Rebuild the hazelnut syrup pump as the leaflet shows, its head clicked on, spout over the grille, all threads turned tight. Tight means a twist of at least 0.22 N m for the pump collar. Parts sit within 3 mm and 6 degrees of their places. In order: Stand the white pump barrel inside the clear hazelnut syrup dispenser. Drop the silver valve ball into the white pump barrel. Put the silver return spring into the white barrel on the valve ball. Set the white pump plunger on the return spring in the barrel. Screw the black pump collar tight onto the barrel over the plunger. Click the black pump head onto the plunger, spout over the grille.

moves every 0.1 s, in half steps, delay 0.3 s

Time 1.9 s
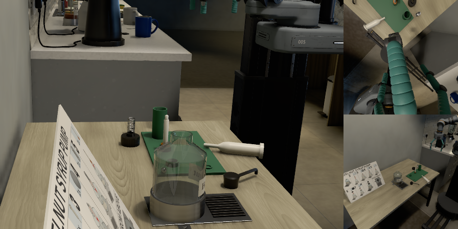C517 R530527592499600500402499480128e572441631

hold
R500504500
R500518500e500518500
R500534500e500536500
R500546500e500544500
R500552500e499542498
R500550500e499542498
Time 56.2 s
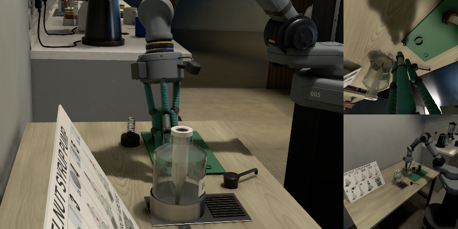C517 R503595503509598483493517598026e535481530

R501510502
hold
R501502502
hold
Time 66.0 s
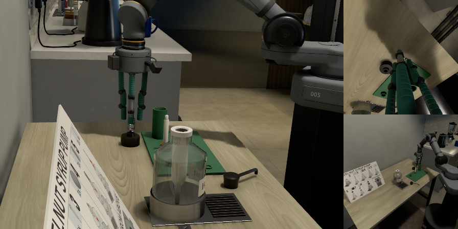C517 R477602575499600500497500600038e521490570

R501498502500500500479
hold
R500500500
hold
hold
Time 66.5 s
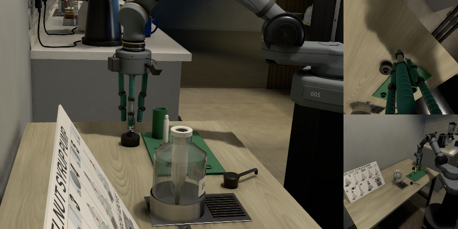C517 R477603575499600500497500600035e521490570

hold
R500498500
R500482500
R503462493
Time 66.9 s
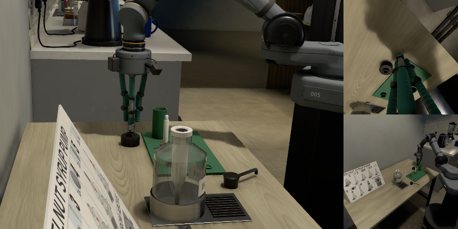C517 R477603575499600500497500600021e520490570

R509442473
R515434450
R520438430
R522444419
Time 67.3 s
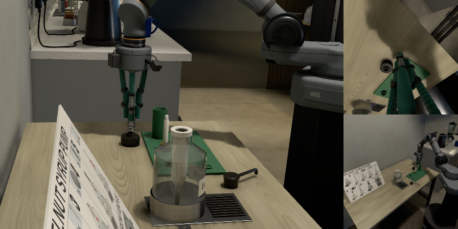C517 R477597574499600500497500600021e524485568

R526450415
R528456413
R528460411
R529464408
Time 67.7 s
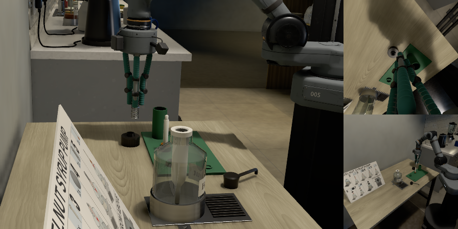C517 R482584558499600500497499600021e533478558

R531466407
R531468407
R529468408
R529470408
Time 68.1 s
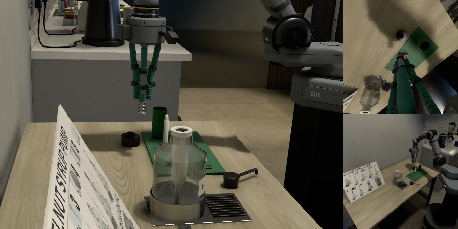C517 R488575538499600500497499600021e541474546

R529472408
R528472406
R528472406
R528474406
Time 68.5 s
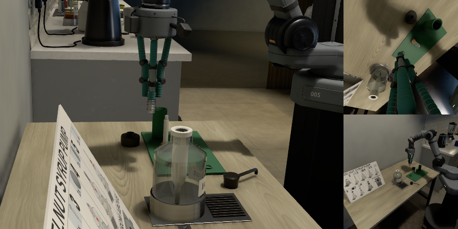C517 R495568518499600500497500600021e546472536

R528474406
R529474408
R529476408
R528478406
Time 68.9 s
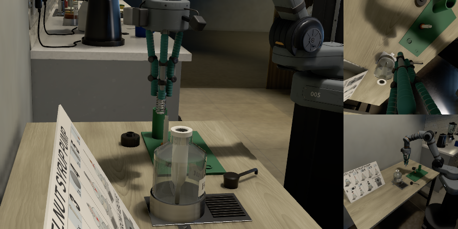C517 R501562497499600500497500600021e550473525

R526480410
R524484418
R518494439
R510502463
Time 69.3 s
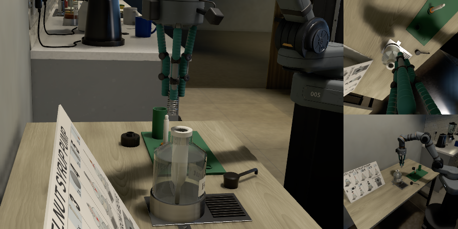C517 R507556477499600500497500600021e552477513

R503502482497500499500
R500500493
R502500499
hold
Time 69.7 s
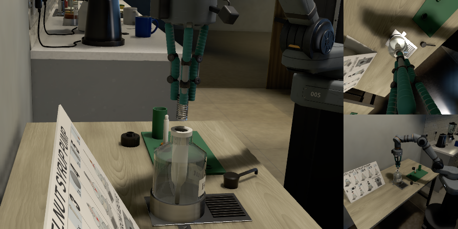C517 R510555465499600500497500600021e552480506

R500500500
hold
hold
R500506500
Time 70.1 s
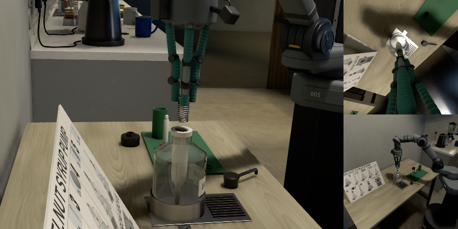C517 R510555464500600499497501600021e552480506

R499514498
R499520498
R500522500
R500524500
R500528500
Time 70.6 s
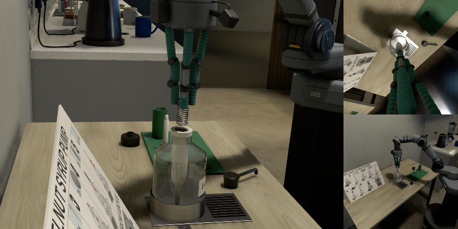C517 R510558464500600500497500600021e552480506

R500530500501500502500
R500528500
R500524500
R500518500
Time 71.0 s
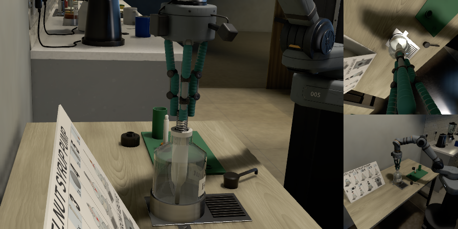C517 R510564464499600500497500600021e551481505

R500510500
R500502500500500500510
R500500500500500500508
R500500500
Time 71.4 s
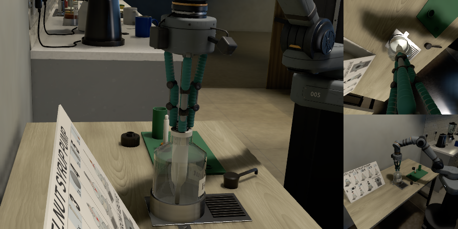C517 R510568464499600500497500600021e551482505

hold
hold
hold
R500488507
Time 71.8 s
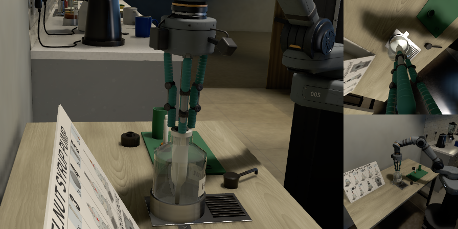C517 R510568464499600500497500600029e551482505

R499480517500496500500
R496480545499488498500
R491486572499482498503
R488492593500478500500e500468571
R490496604500476500500
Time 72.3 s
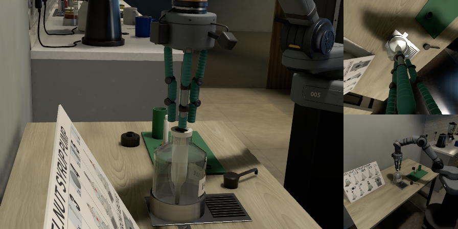C517 R510565469499600500493500600029e552479509

R491500608502476499500
R490502606502476499500
R490502604502476499500
R490504606501476497500
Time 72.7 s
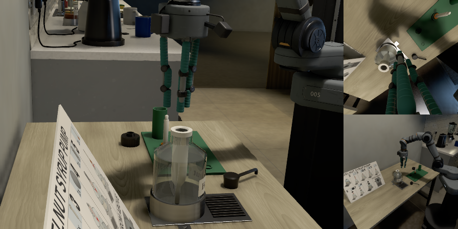C517 R508564491499600499475500597032e553472525

R490508606502476499500
R490514606502478499500
R490522604502478499500
R490530599502476499500
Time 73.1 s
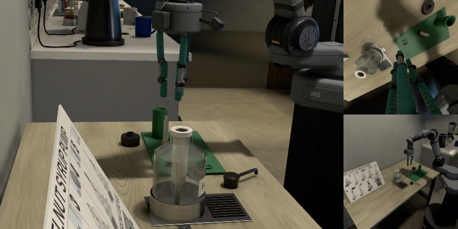C517 R505565514499600499457500590032e554468539

R491542586502476499500
R493554571500478500500
R495550544501482502500
R497536518501486502500
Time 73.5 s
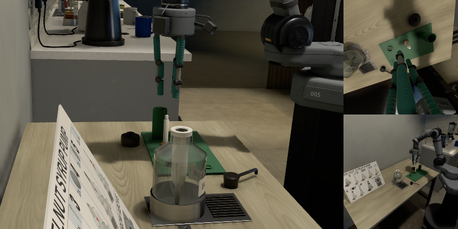C517 R503572536500600500442500581032e551468550

R500520504
R500510500
R500502500
hold
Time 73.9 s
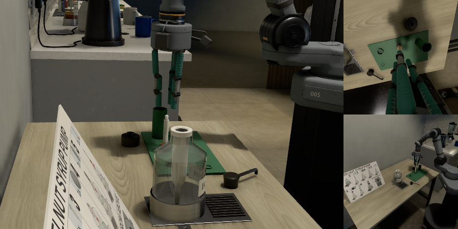C517 R503581542500600500434500575032e547470553

hold
hold
R500520500502500499500
R500540500
R498552501
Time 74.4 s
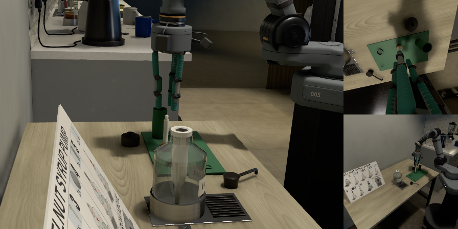C517 R503581542499600500434500575032e547470553

R499552503
R501540502
R502526499
R500512500
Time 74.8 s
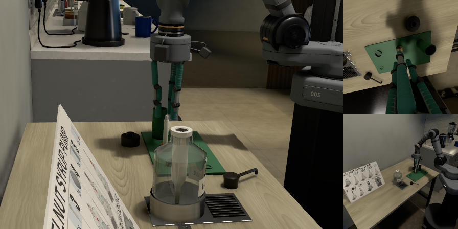C517 R502590542500600501434500575032e540474551

hold
hold
R500500500500500500477
hold
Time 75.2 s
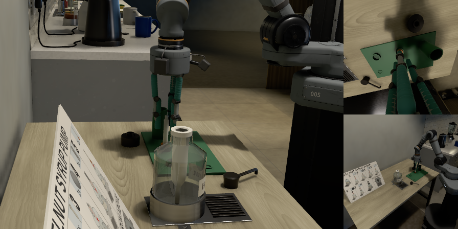C517 R503595542500600500434500575032e538475550

hold
hold
hold
hold
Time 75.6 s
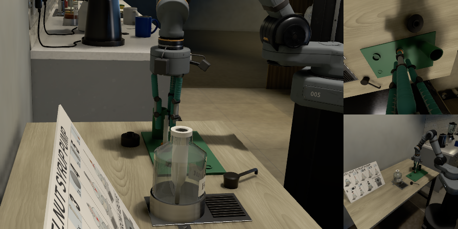C517 R503595542500600500434500575022e538475550

hold
R500500500500500500496
R500496500
R500480500
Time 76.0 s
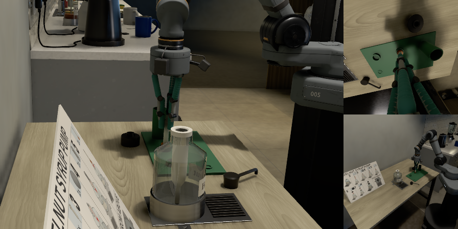C517 R503595542500600500434500575012e538475550

R499460498
R502438485
R503424467
R505424445
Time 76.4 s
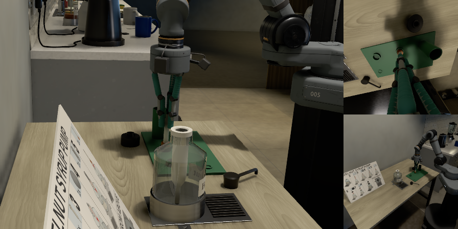C517 R503592542500600500434500575012e541473551

R506432427
R507442415
R509448409
R509454406
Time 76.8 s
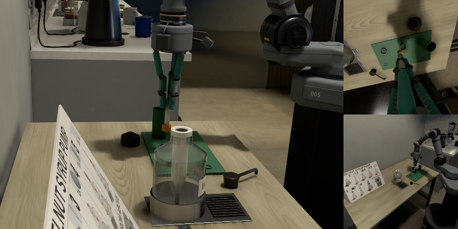C517 R503576533499600500434499575012e550469547

R510458404
R511462403
R511464403
R511468403
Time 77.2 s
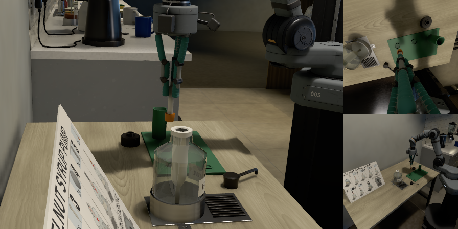C517 R505565514500600501434499575012e553469537

R510468401
R510468401
R509470402
R508474405
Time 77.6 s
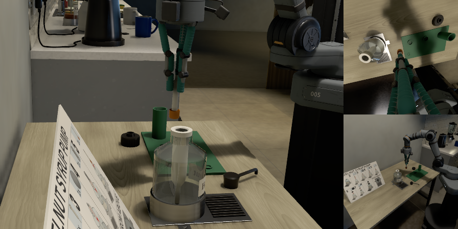C517 R508557493500600501434499575012e553472525

R509482414
R507492436
R501502461
R500504481
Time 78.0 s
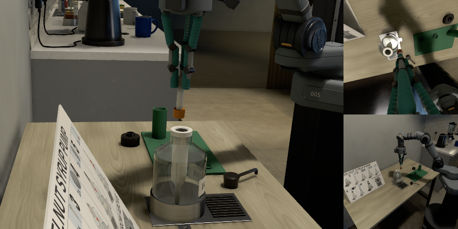C517 R510550472500600501434499575012e551478511

R500502493
hold
hold
hold
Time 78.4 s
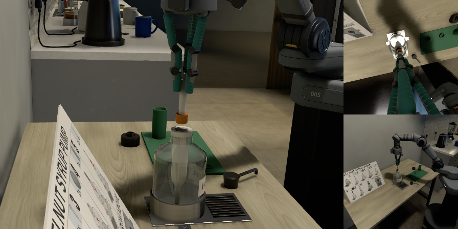C517 R510550464500600500434500575012e550481507

hold
R498506501
R500514500
R500518500
R500522500
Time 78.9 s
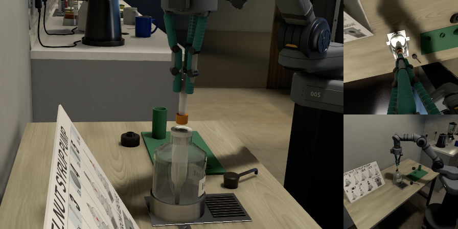C517 R510550464500600500434500575012e550481507

R500526500
R500532500
R500532500
R500528500
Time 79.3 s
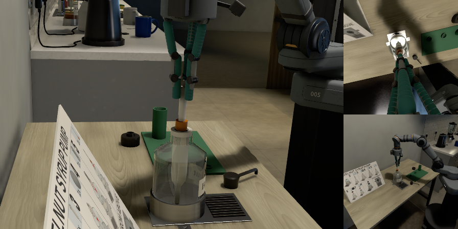C517 R510555464500600500434500575012e550481507

R500522500
R500518500
R501510502
hold
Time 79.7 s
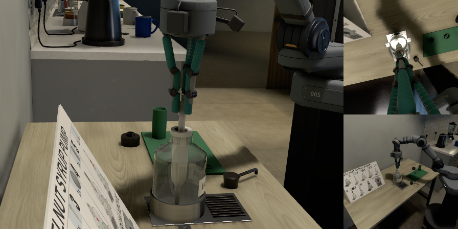C517 R510561464500600500434500575012e550482506

hold
hold
hold
R500500500500500500514
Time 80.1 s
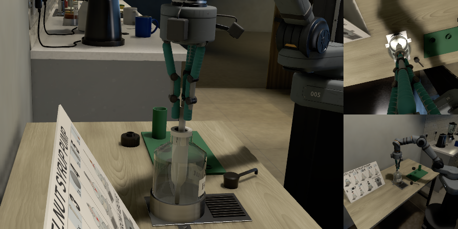C517 R510563464500600500434500575012e550481507

hold
hold
hold
hold
hold
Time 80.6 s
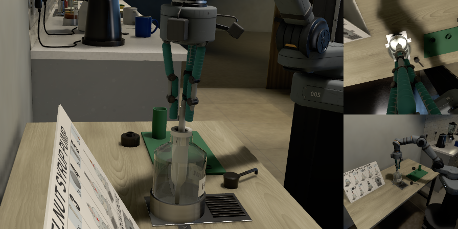C517 R510563464500600500434500575026e550481507

R500490500
R500472500
R498454501
R498446504500498500500
R492456517500490500500
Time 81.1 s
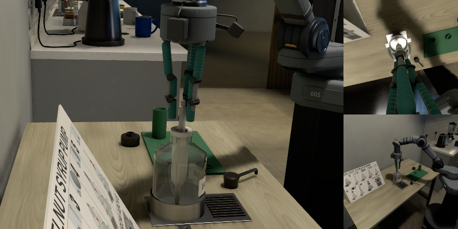C517 R510561464500600500434500575026e550481507

R485476540500476500500
R478494562502466499500
R475508573501460497500
R475518575499456498540
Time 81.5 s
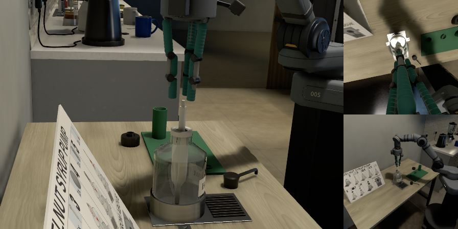C517 R509551467499600500430500571026e550479510

R475522575500456500500
R474524574500456500500
R474526574500456500500
R474528574500456500500
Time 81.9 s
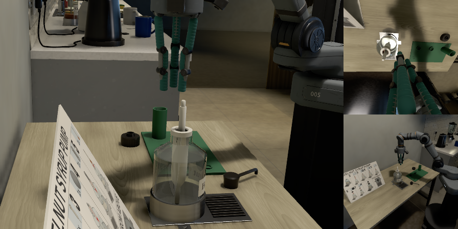C517 R504554483500600500411500546026e548475522

R472528572500456500500
R471528570500456500500e478502547
R474530571500456500500
R475530573500456500500
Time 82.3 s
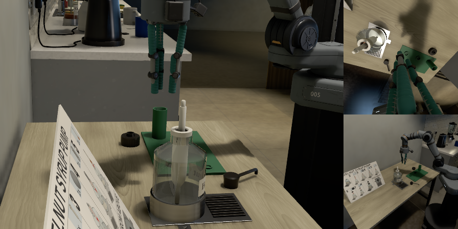C517 R498560499500600500401500514036e545474532

R474532571500456500500
R474534571501456502500
R474534571501456502500
R476534570500456500500
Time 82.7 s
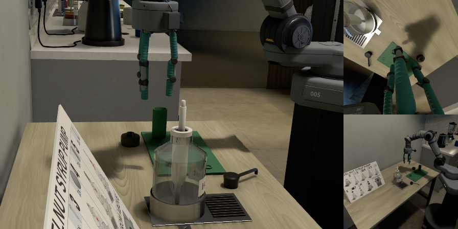C517 R492566515500600500402500479066e541475542

R476536570500456500500
R476540567500456500500
R477540564500456500500
R477544564501456502500
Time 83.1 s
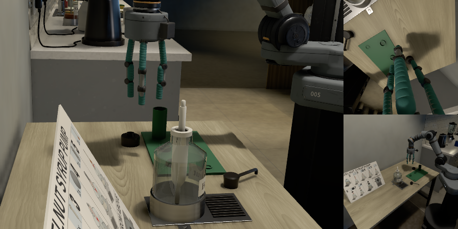C517 R487574530500600500415500448066e536477550

R476548563501456502500
R479552556500456500500
R482558550500456500500
R487556535499462503500
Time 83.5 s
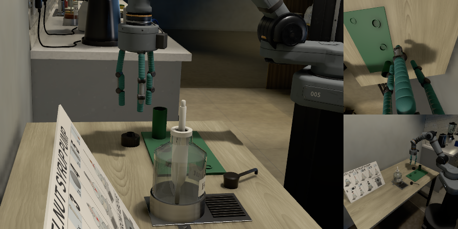C517 R482584545500600500437500422066e529482558

R493544519499472503500
R497526507501482502500
R499512503
R500504500
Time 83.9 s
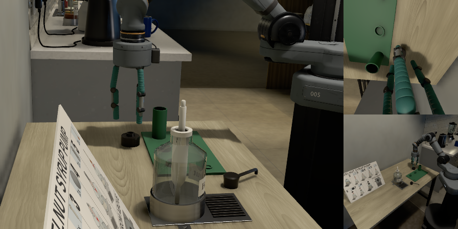C517 R478596554500600500464500407066e523488563

hold
hold
R500516500
R500532500
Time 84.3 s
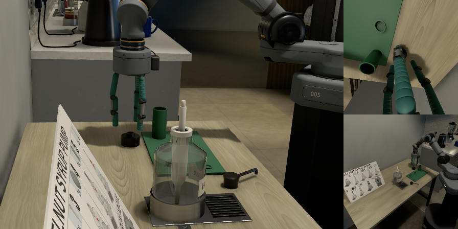C517 R478599555500600500469500405066e523488563

R501542502
R501542502
R500534500
R500524500
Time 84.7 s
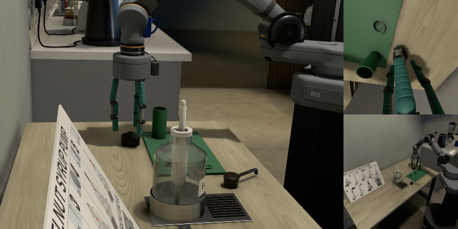C517 R478605555500600500469500405066e520491562

R500512500
hold
hold
R500500500500500500482
